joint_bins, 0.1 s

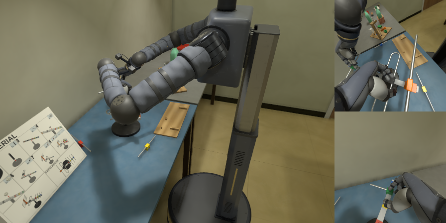R joints 63 21 -87 97 19 -77 129, 593 3 201, 28 44 -85, 81 -58 -3, 15, tips 16 25 124, 16 68 126, 7 43 74, -10 41 63, -22 40 58. L joints 53 44 -62 104 87 -81 -28, 429 145 206, -23 20 -95, -8 97 22, 27, tips 15 -25 124, 24 -68 125, 6 -68 125, -10 -40 66, -22 -39 60. Torso joints 831. Camera -51 993 792, 27 -79 -55, -95 -32 0

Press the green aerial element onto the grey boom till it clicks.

126 127 128 125 128 131 127 40 128 128 128 128 128 128 128 128 128 128 128 129 128 128 128 128 127 128 125 128 128 126 74 128 128 128 128 128 128 128 128 128 128 128 128 128 128 128 128
